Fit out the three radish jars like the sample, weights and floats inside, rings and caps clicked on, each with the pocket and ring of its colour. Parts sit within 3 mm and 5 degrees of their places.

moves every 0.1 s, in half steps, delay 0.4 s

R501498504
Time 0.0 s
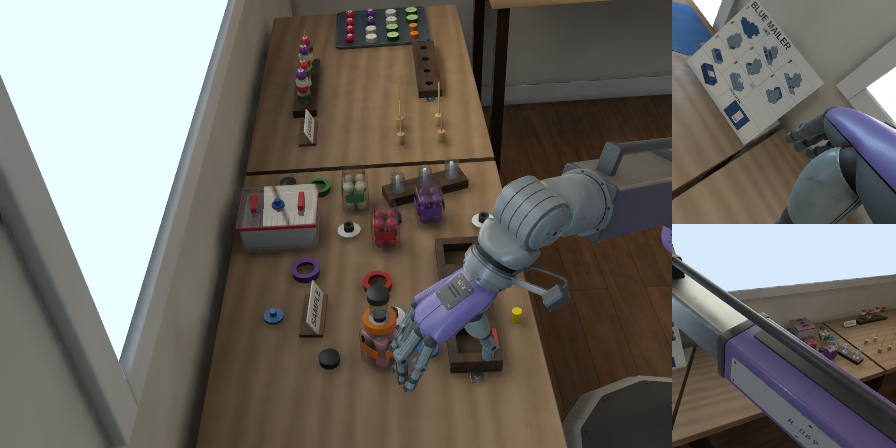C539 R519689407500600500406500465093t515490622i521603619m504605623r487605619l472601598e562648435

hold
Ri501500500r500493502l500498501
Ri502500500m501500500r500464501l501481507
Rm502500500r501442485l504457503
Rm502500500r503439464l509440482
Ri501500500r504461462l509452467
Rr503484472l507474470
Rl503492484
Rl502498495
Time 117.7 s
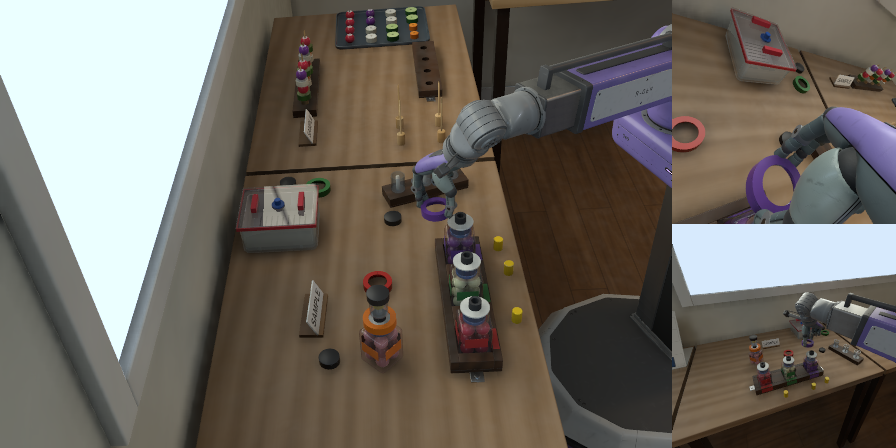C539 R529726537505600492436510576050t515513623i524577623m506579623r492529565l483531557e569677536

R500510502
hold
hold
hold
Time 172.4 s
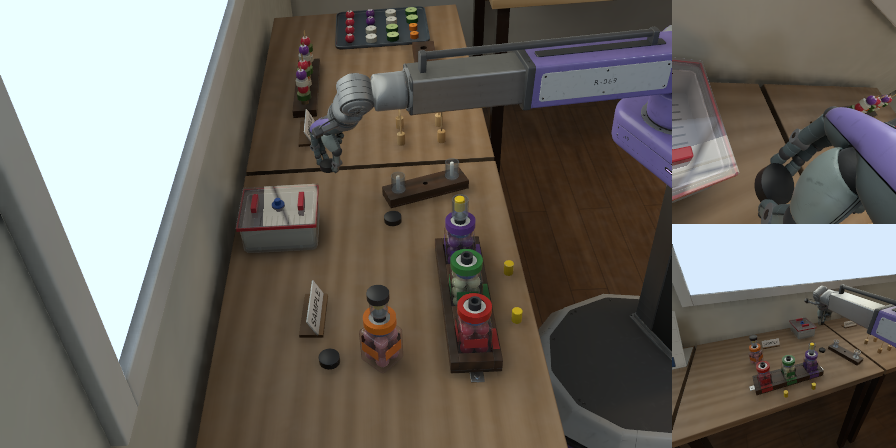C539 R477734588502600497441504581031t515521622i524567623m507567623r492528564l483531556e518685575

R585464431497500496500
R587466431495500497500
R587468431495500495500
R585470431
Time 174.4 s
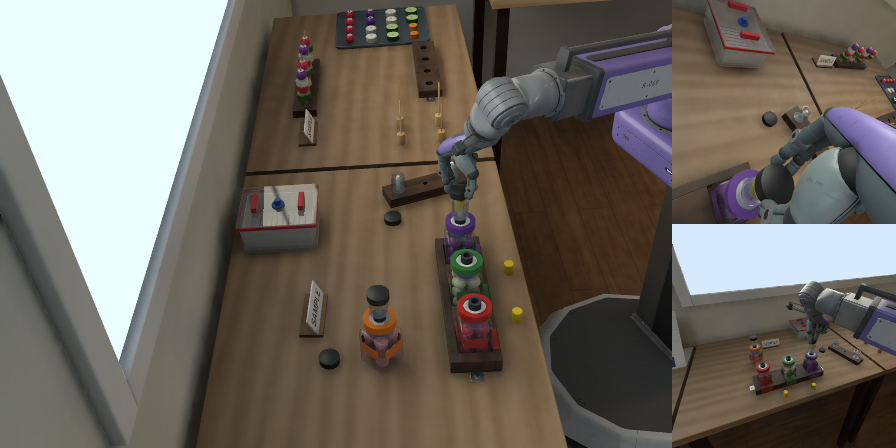C539 R539717536509599489442514580031t515521622i524567623m507567623r492528564l483531556e574669536

R499500504
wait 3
R500500502
R501506504
R501508506
R503508506
R503508504
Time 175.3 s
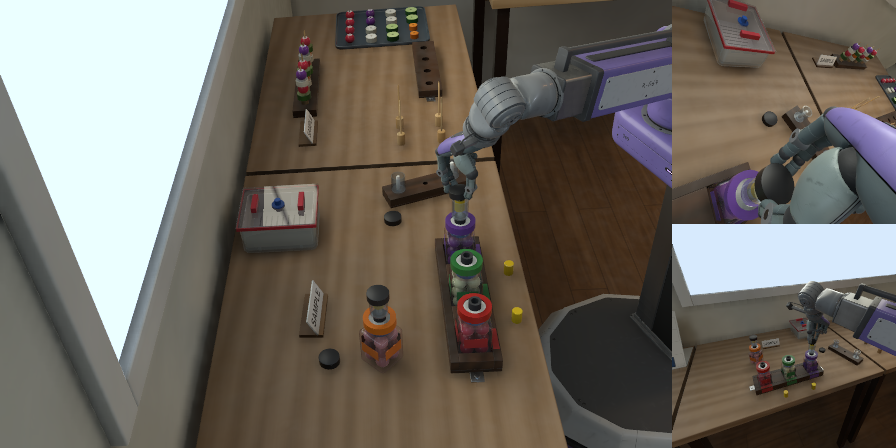C539 R538718537509599489442515580031t515521622i524567623m507567623r492528564l483531556e573669536

R504506499
R504504497502500502500
R504502497507500505500
R504502497514500510500
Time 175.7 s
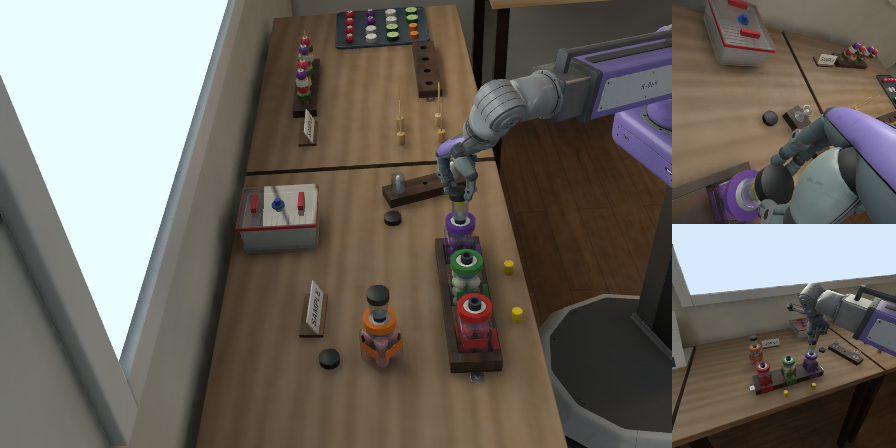C539 R539719537509599489442515580031t515521622i524567623m507567623r492528564l483531556e574670536

R504504499516500511500
R502504500514500512500t503520495m499489496
R500502500510500508500
R500500502t503518495m499490496
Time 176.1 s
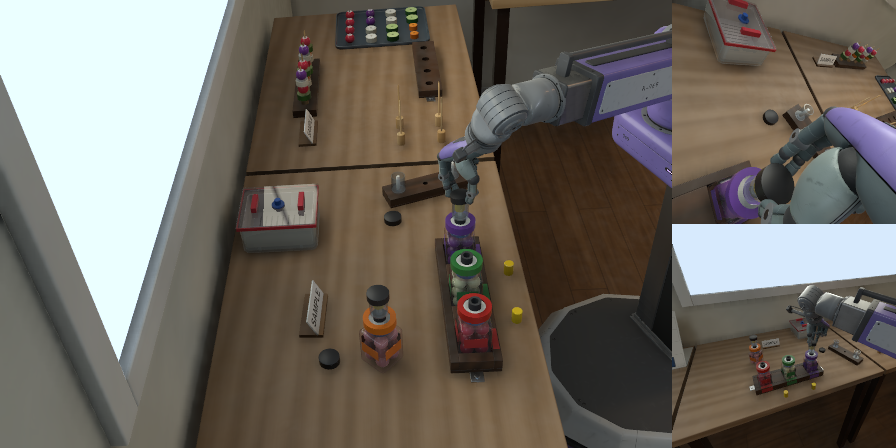C539 R539720536508599491442512580031t515521622i524567623m507567623r492528564l483531556e575672535

Rt501514497i498492498m500492497
hold
hold
Rt500509498i499496499m500496498r500500499
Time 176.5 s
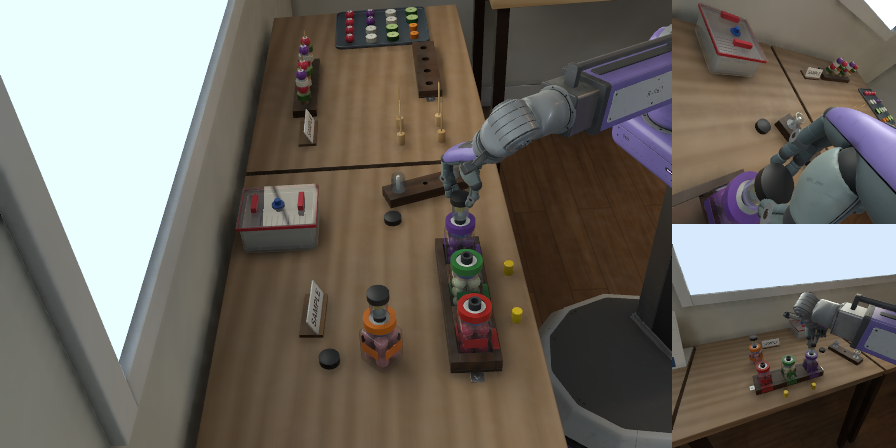C539 R539721536501600501442500581031t516521622i524567623m506567623r492528564l483531556e578675531

R500500502t500502500i500499500m500499500r500500499
Rt500500499i501501500m500501500r499500500l500500499
Rt500499500r499500500l500500499
Ri500501500m500501500r500500499l500500501
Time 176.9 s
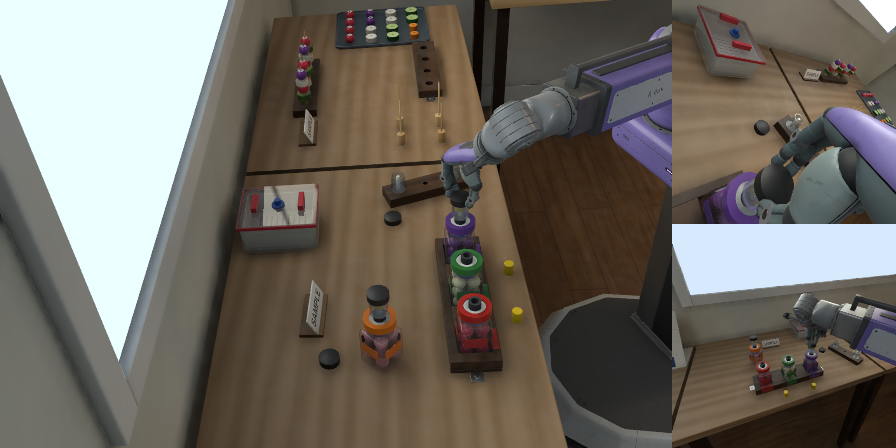C539 R539721536500600501441499581031t516520622i524567623m506566622r492528564l483531556e578675530

Rt500499500i500501500m500501500r501500500l500500501
Rt500496500i500504500m500504500
Rt500495500i500509500m500509500r500501505l500500502
Rt499497500r499501506l500500505
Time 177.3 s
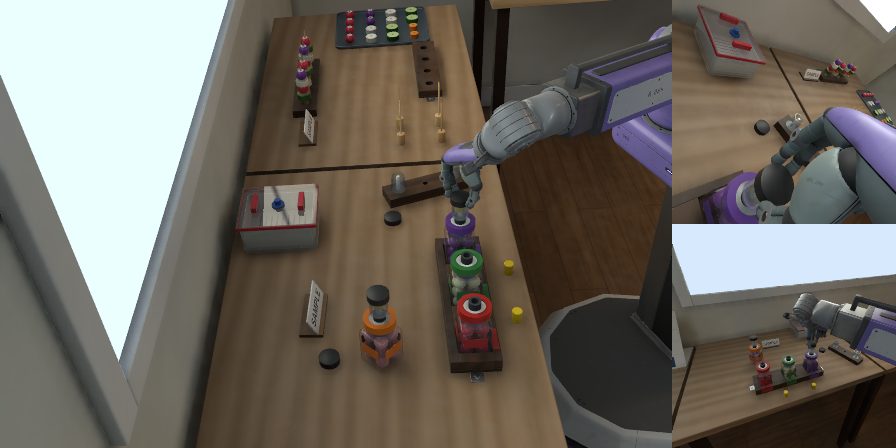C539 R539721536500600501441499581034t516519622i524569623m506568623r492528564l483531556e578675530

Rt499500500r499501509l500501509
R502494502t499502500m500502500r499502508l500500510
R504486499498500500500t500502500r500502506l500501509
R504478497t500502500r500501503l500500504
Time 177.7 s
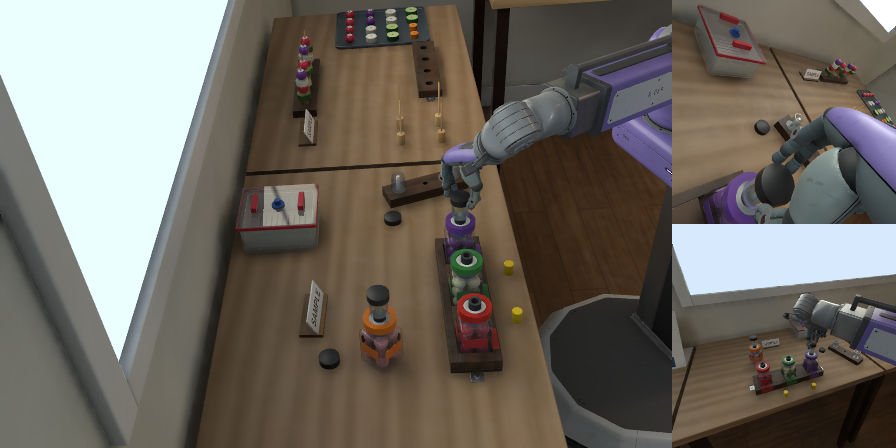C539 R539722536500600501441499581042t516515622i524573623m506572623r492528566l483531557e578675530

R504474497498500500500r500501502l500501502
R507476493l500501502
R515484481
R519494472
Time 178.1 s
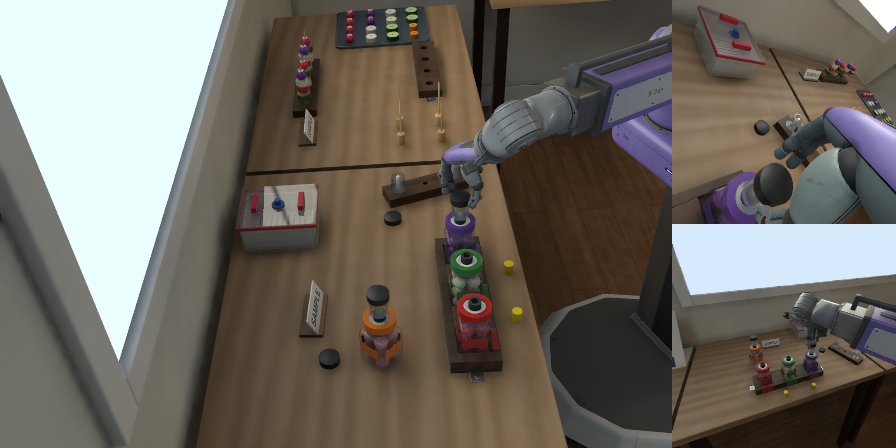C539 R540720536500600501441500581047t515516622i524578623m506578623r491531576l482531567e578674530

R518502474
R513506481l500500501
R505510493
R502512500
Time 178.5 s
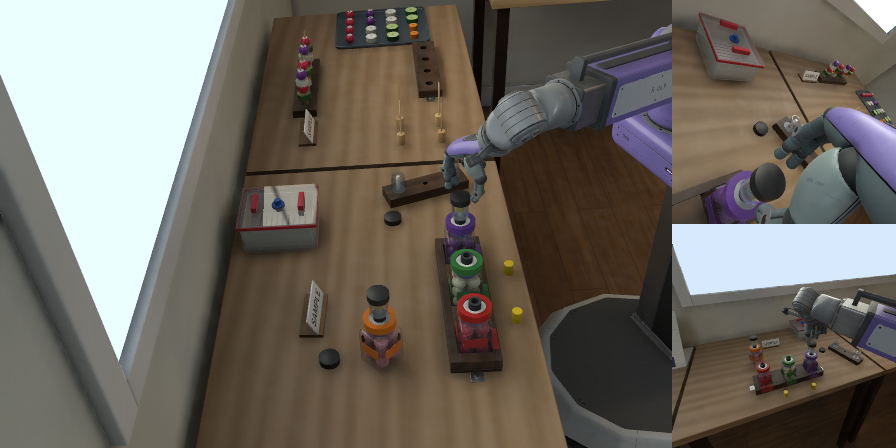C539 R541716534500600500441500581046t515517622i524578623m506578623r491532578l482532570e580671529

R500514502
R500514502
R500518502m500501501
R500520502i499500500
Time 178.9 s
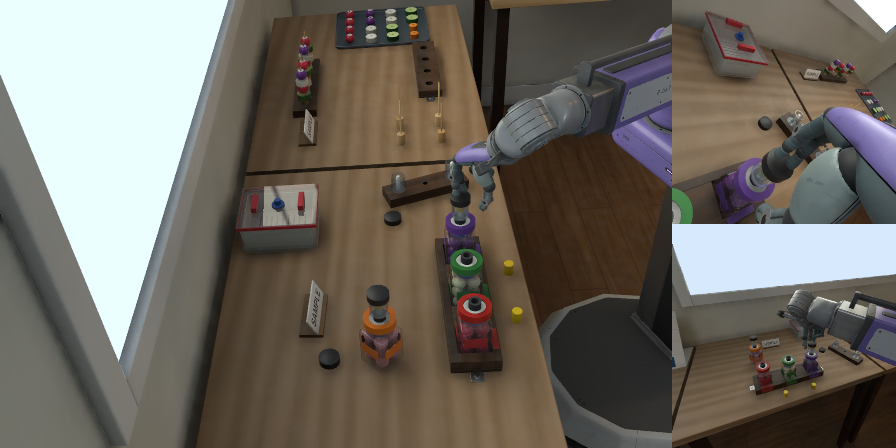C539 R544717529500600500441500581046t515517622i524578623m506578623r491532579l482532570e582672525

R500522500
R500524500m500502502
hold
R500520502
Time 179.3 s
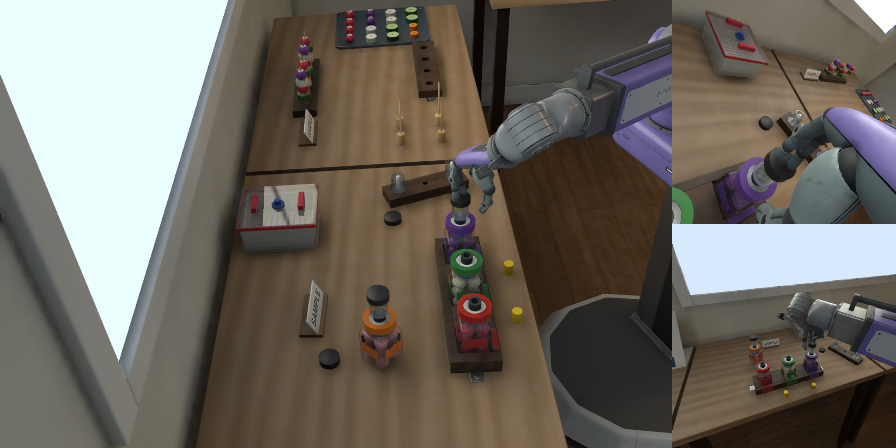C539 R544719530499600501441499581045t515517622i524578623m506577622r491532579l482532570e582673525

R498510502m500502503
R498500502
R498492502
R500490502m501503502
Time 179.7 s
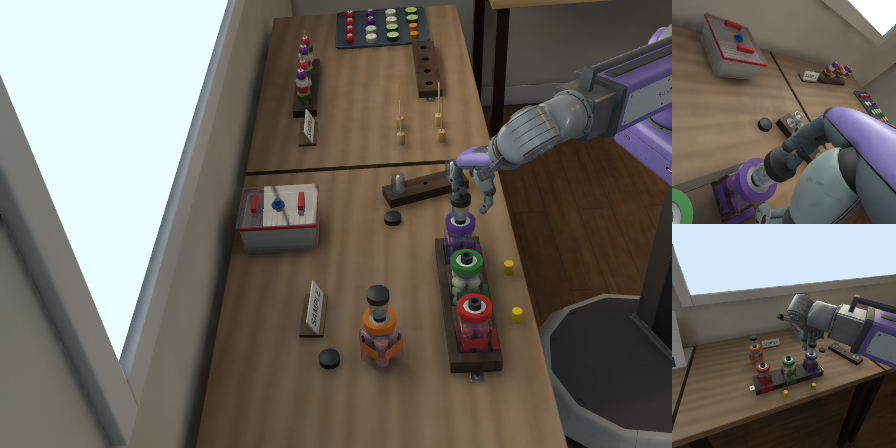C539 R544719529498600502441497581046t515517622i524578623m506577622r491532579l482532570e582674524

R500490502
Rm500500499
Rm500498498
hold
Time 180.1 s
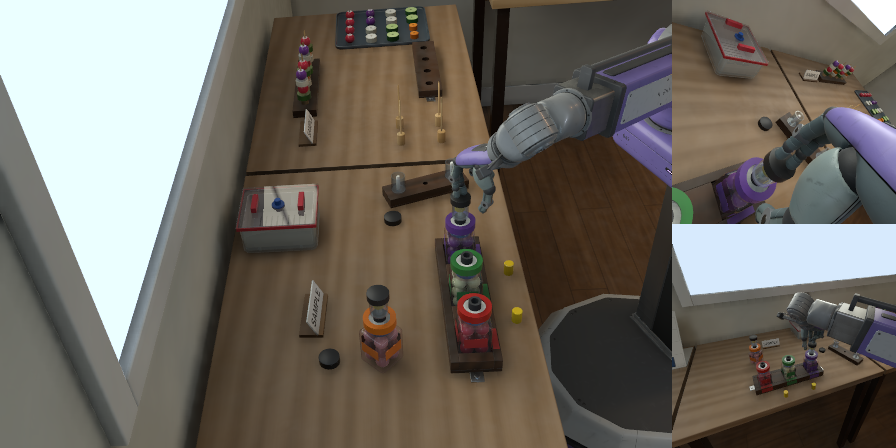C539 R544718529499600501441499581046t515517622i523578623m506578624r491532579l482532570e582673525

Rt500499500i500501500m500500499
R499492504
R497482507
R490476524
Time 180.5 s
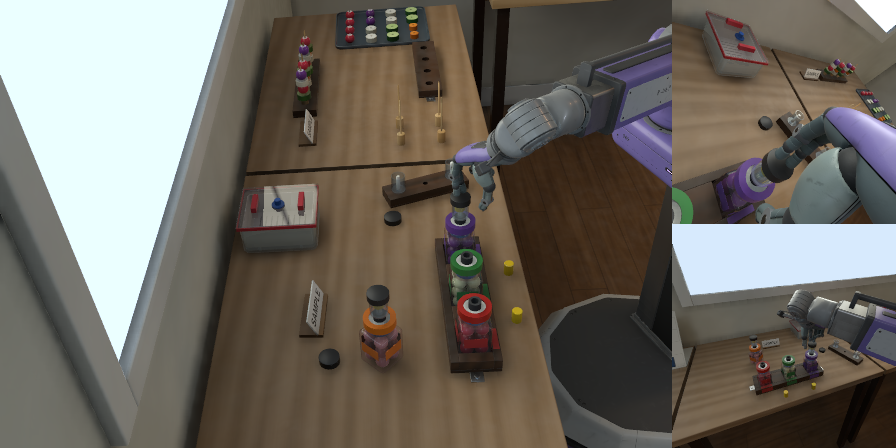C539 R544717529500600500441500581046t515517622i523578623m507578623r491532579l482532570e582671525

R480476546
R467484571
R460494587
R454508600
R454516602
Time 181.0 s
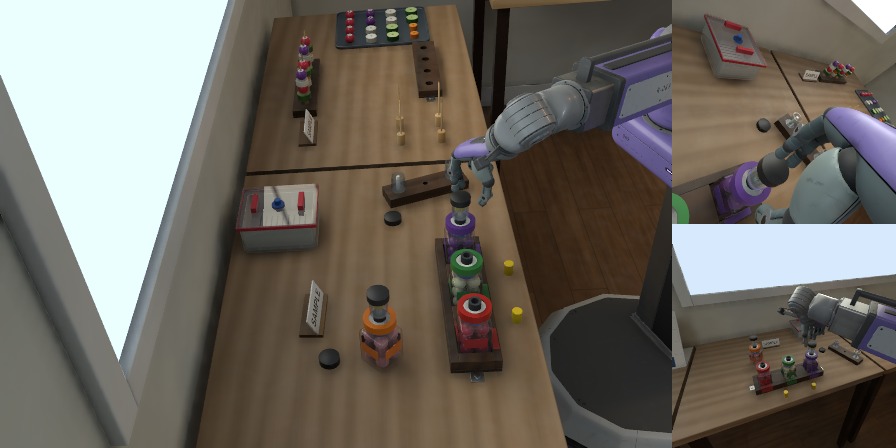C539 R543714531500600500441500581047t515516622i523579623m507579623r491532579l482532570e581669526

R454522600
R454528598
R453534596
R455538596
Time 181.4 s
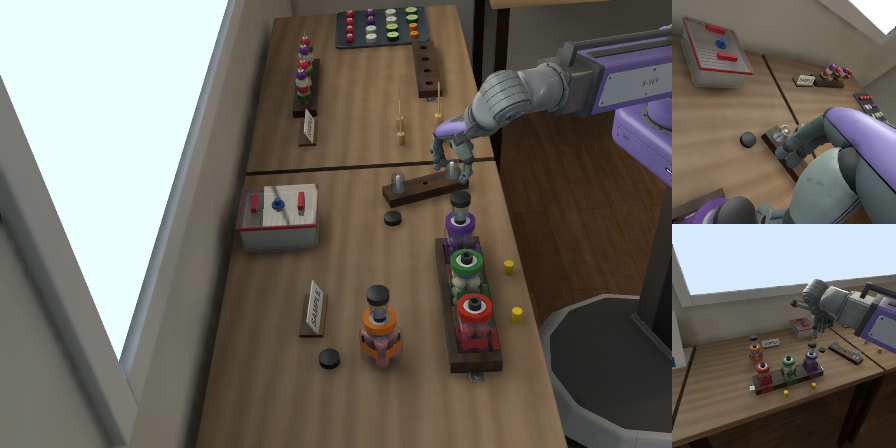C539 R535713547501600500441501581048t515516622i523579623m507579623r491532579l482532570e575668540

R457542594
R458548591
R461558585
R464566578
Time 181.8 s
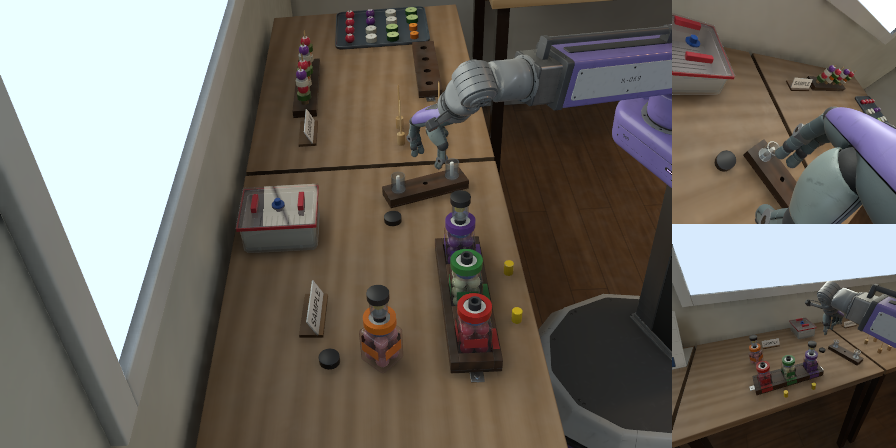C539 R526719567501600499441501581048t515516622i523579623m507579623r491532579l482532570e568672556

R473570560
R481566540
R492554520
R498538509
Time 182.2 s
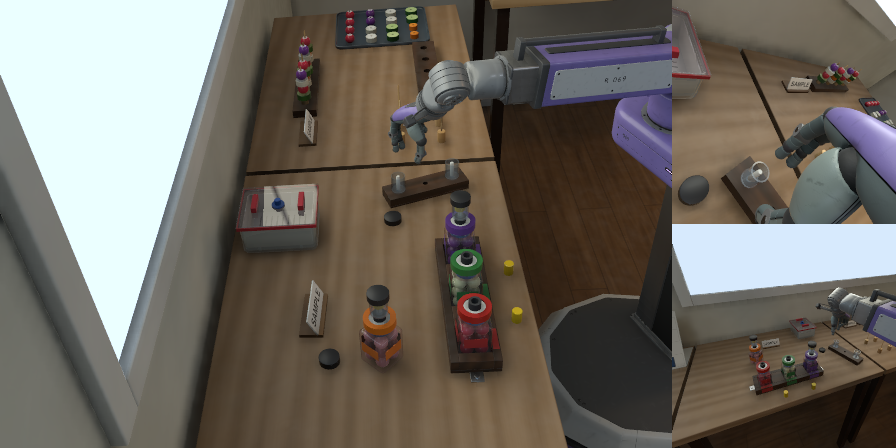C539 R517728585501600499441501581048t515516622i523579623m507579623r491532579l482532570e560680570

R500520502
hold
hold
hold
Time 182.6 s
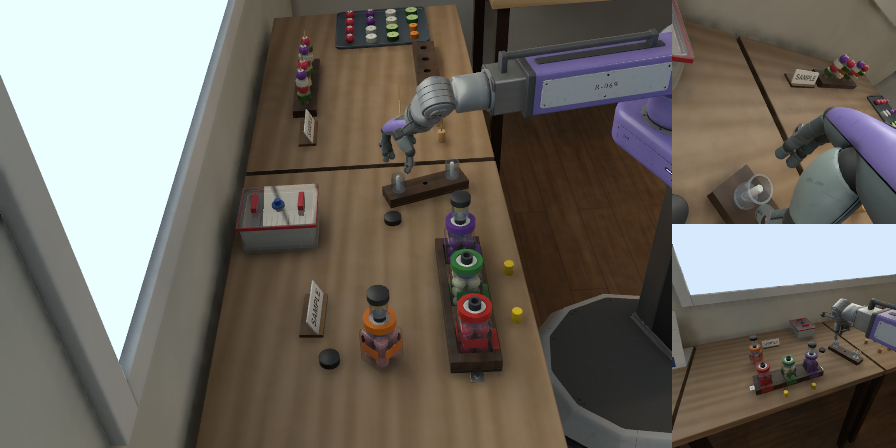C539 R513742594501600500441501581048t515516622i523579623m507579623r491532579l482532570e557691578

hold
R502522498t500502500i500497500m500497500
R501542496t500506500i500494500m500494500
R502538498t500509500i500491500m500491500
R502520500t500510500i500489500m500490500
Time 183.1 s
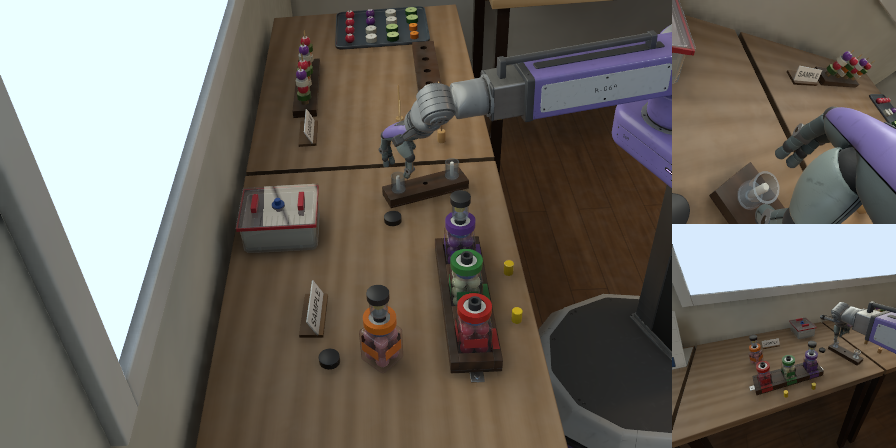C539 R513744594500600500441500581048t515516622i523579623m507579623r491532579l482532570e557693578

R502508502t500510500i500489500m500489500
Rt500509500i500495500m500495500
Rt500502499i500498499m500499499
Rt501509497i499495499m499496498r500499496l501500498
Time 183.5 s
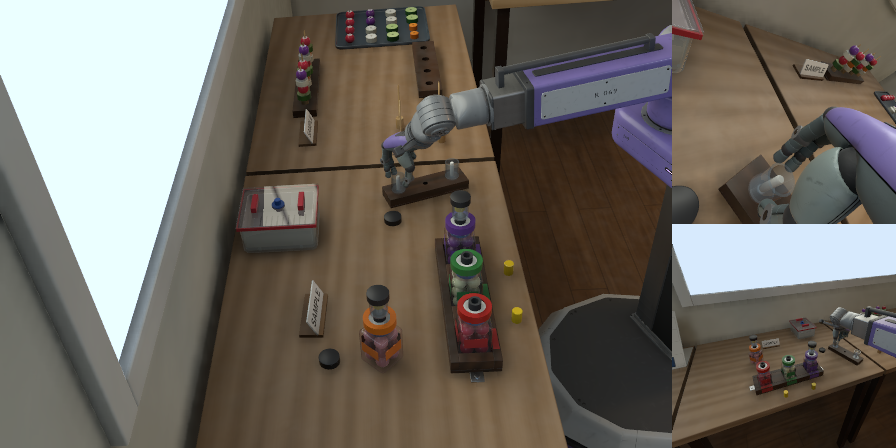C539 R513751594500600500441500581034t515523622i523572623m507572623r491532579l482532570e557698577

Rt501516494i499491498m499492497l501499496
Rt501517494m499491497r500499496
Rt501518494i499488498m500490497r500499496l501499496
Rr500499496l501499496
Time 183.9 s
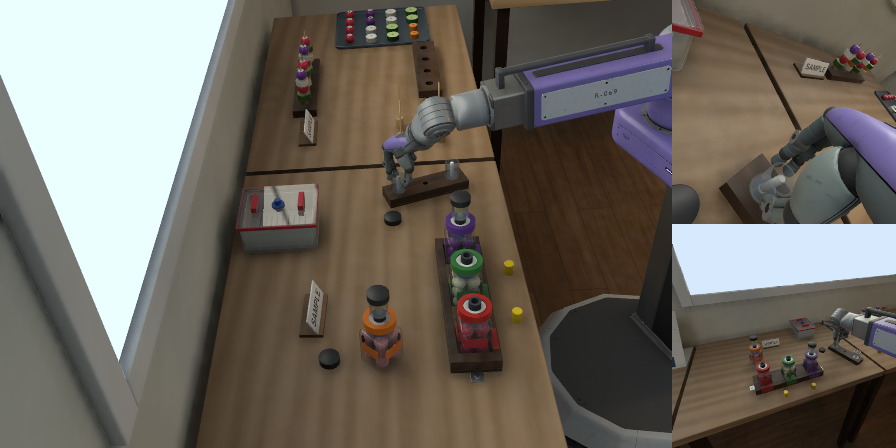C539 R513751594500600500441500581027t515526623i524568623m507568623r491532579l482532570e557699577

Rr500499496l501500496
R500494500t502518494r500499496l501500496
R500482500r500499496l501500496
R500468498
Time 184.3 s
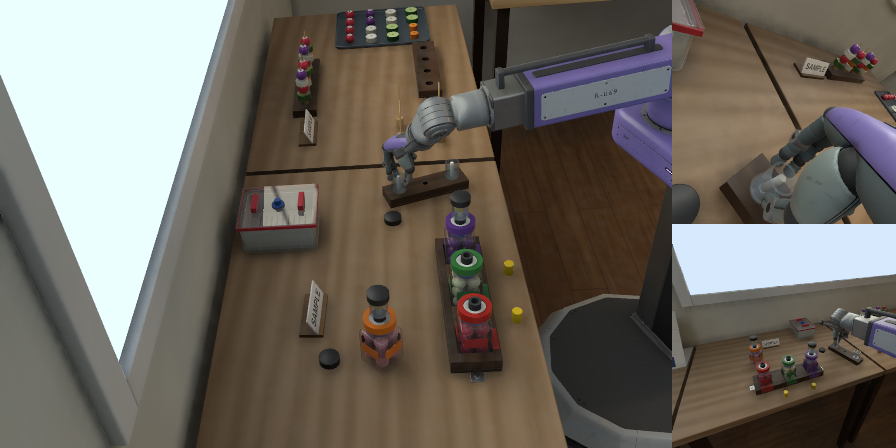C539 R513751594500600500441500581024t515527622i524567623m506567623r492530574l483531565e557699577

R500456492r500499496l500500497
R499452474
R497450450r500500496
R496452423
